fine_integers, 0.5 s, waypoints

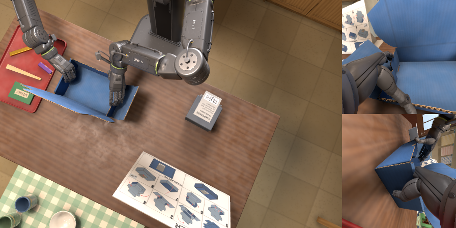R 519 -189 29, 49 7 -87, -4 100 5, 5, tips 13 31 104, 18 48 104, 3 49 103, -10 49 101, -23 49 91. L 498 14 71, 22 -38 -90, -86 -51 0, 81, tips 13 31 89, 18 -110 90, 3 -111 91, -11 -111 88, -26 -105 71. Base. Camera 607 341 1047, -12 -5 -99, -41 91 1
51878,-18886,2922,-408,26222,812,502,1262,3066,10372,1795,4785,10351,329,4872,10336,-1037,4901,10144,-2312,4907,9120,49791,1376,7123,24840,-14209,5766,8060,1267,3106,8906,1769,-11027,8977,308,-11110,9104,-1085,-11068,8785,-2586,-10451,7071,0,0,0

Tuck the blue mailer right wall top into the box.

51838,-18731,1539,-442,26181,784,0,1471,5091,9486,1716,4182,10180,336,4727,10247,-1040,4742,10153,-2308,4886,9107,49827,1392,6996,24830,-14155,5713,8060,1309,3122,8952,1507,-10822,9109,377,-11079,9082,-1056,-11011,8813,-2626,-10515,6972,2,11,6
